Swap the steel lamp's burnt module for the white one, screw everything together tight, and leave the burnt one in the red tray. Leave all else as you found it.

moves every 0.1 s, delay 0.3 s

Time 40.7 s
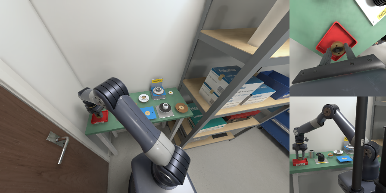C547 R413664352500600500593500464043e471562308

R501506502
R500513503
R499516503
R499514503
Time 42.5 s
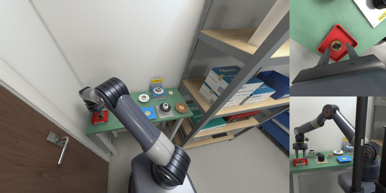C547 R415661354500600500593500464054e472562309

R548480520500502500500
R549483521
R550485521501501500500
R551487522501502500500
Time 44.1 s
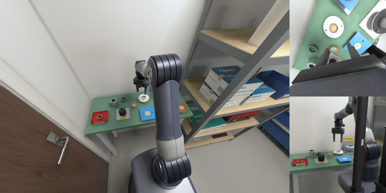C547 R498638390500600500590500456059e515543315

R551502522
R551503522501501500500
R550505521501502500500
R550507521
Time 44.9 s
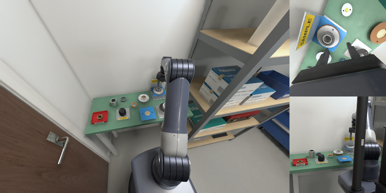C547 R546642410500600500587500451059e536555331

R536529515501502500500
R522535509
R508537503
R501531500
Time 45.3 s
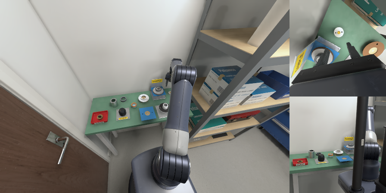C547 R565653418499600500586500449059e546568340

R500521500
R500510499
hold
hold
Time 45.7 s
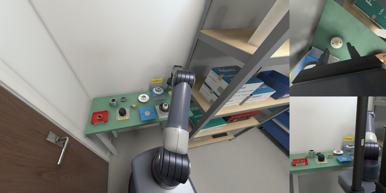C547 R567666420500600500586500449059e547575344

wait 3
R499499499
R498499499
hold
hold
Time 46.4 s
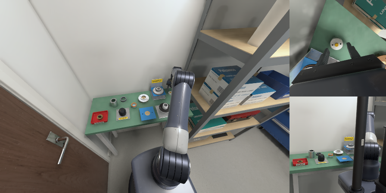C547 R567667420500600500586500449059e547575344

hold
R501503502
R501508504
R501512503
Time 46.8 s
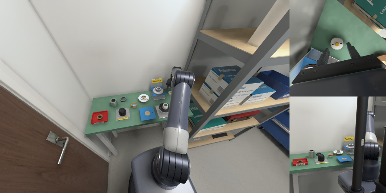C547 R566667420500600500586500449059e547575344

R500512501
R500510499
R500505499
hold
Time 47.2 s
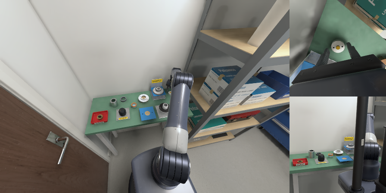C547 R567671421500600500586500449059e548578346

hold
R500499499500500499476
hold
hold
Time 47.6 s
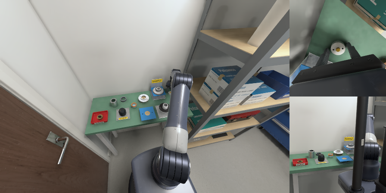C547 R567673421500600500586500449059e548579346

hold
hold
hold
hold
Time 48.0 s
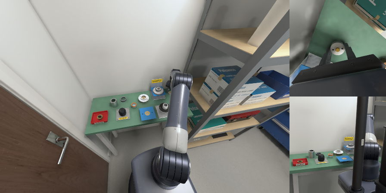C547 R567673421501600500586499449043e548579346

hold
R500488499
R500475499
R499463498500498500500
R496456496500496501500
R487453492500493500500
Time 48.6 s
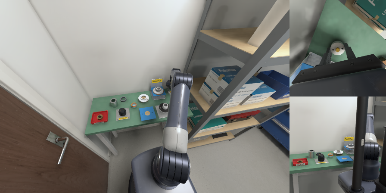C547 R567670421501600500586499449043e547578346

R477457486500491500500
R466465481500490500500
R460475476500491500500
R456483474500492500500
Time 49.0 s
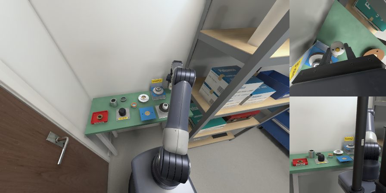C547 R563652419500600500590500456043e545569341

R455488474500492500500
R453493473499491501500
R453496472499490501500
R453499473500490500500
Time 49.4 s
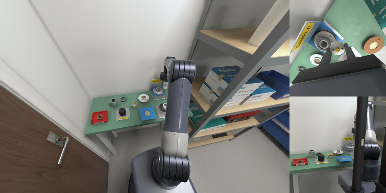C547 R545642409501600501595500468043e537555331

R452500473500490500500
R453502473500489500500
R454504473500489501500
R455505474500489501500
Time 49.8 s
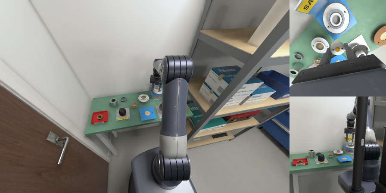C547 R524641398501600500599499483043e527546322

R453506473500488500500
R454507473500488500500
R455509473499488501500
R455510474499488501500
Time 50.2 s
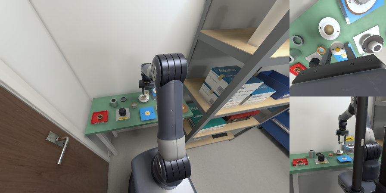C547 R500643385501600501600499502043e517541314

R454510474500489500500
R454511474500490500500
R456511475500490501500
R458512476500492501500
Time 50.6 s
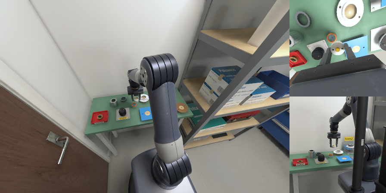C547 R482647375501600500598499519043e511541311

R463512478500494501500
R474510484
R483508490
R493504495
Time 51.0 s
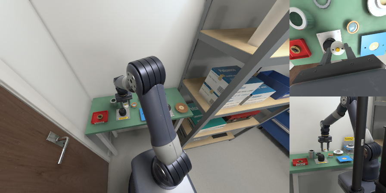C547 R461653364500600500595499532043e500543308

R499500498500500500500
hold
hold
hold
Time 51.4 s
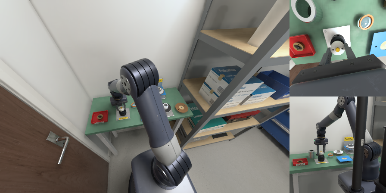C547 R456656361500600500594500533043e497544308

hold
R502499500
R502499501
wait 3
R501500499
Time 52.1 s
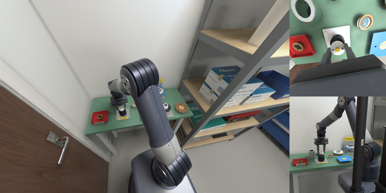C547 R457655361500600500594500533043e497544308

R501501499
R501503499
R501504499
R501504499
R501504499
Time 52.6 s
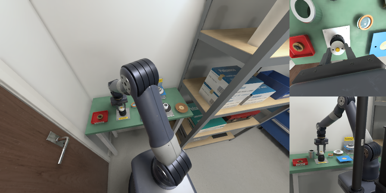C547 R457656361500600500594500533043e497544308

R501504500
R501503500
R501502500
hold
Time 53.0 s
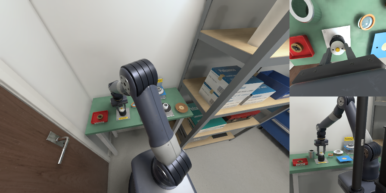C547 R457658361500600500594500533043e496545309

hold
R501499500
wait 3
R501499499500500500513
hold
hold
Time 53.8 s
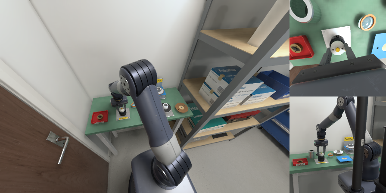C547 R457659361500600500594500533043e496545309

hold
hold
hold
R501497500
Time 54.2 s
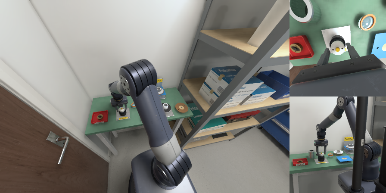C547 R457659361500600500594500533056e496545309

R501493499
R501488499
R501486499500501500503
R503487501500508500500
R505490503500517500500
R508494506500527500500
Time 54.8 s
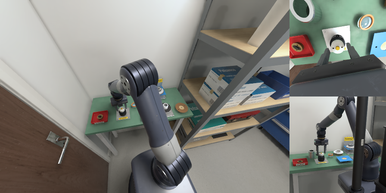C547 R457655361500600500594500533057e497544308

R512498509500534500500
R516501513500537500500
R520504516500538500500
R521507517500538500500
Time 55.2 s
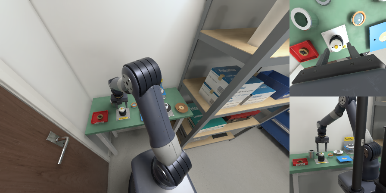C547 R459652363500600500600500502059e499543308

R521509516500538500500
R520510516500537500500
R519511516500537500500
R518511514501538500500
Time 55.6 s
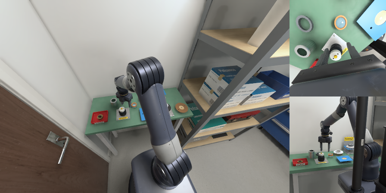C547 R466654369500600500588500453059e501544311

R516510511501537500500
R512508509500530500500
R509507507500521500500
R507506505500512500500
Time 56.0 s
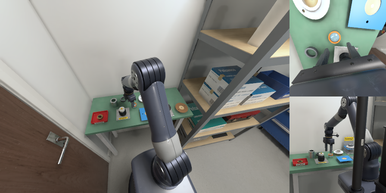C547 R475659377500600500542500409059e504548318

R504504502
R502502500
hold
hold
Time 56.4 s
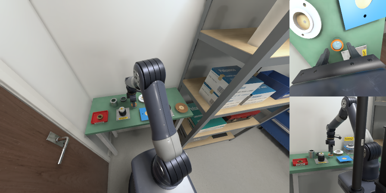C547 R479662380500600500516500401059e505549320

hold
R500508500
R500517500
R501521499
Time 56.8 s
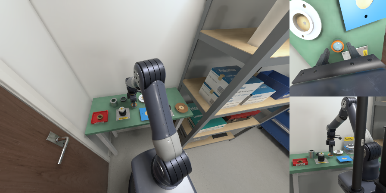C547 R479663380500600500516500401059e505549321

R501518499
R501512499
R500505500
R501501500
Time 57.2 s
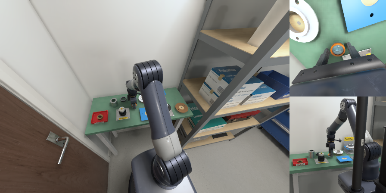C547 R479670380500600500516500401059e503552323

hold
R501499499500500500476
hold
hold
